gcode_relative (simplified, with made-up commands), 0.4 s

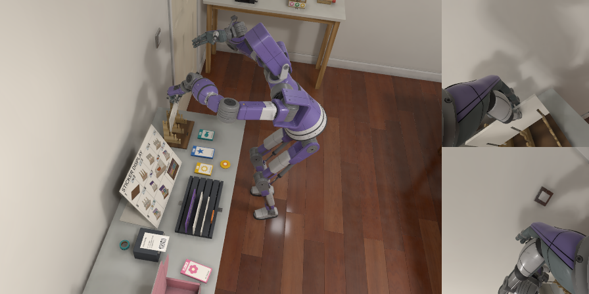R 458 -151 531, 58 81 6, 79 -54 -29, 96, tips 15 -12 123, 21 106 124, 4 106 125, -13 107 122. L 616 -63 218, 3 -8 -100, -97 25 -5, 1, tips 15 -39 125, 24 -55 125, 6 -55 125, -11 -43 56. Base. Camera 604 1532 1675, -11 -65 -76, -99 10 5

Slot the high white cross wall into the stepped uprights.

T2 G91 G1 X5.7 Y-5.6 Z-13.7 A3.8 B-0.6 C-1.2 S0.0
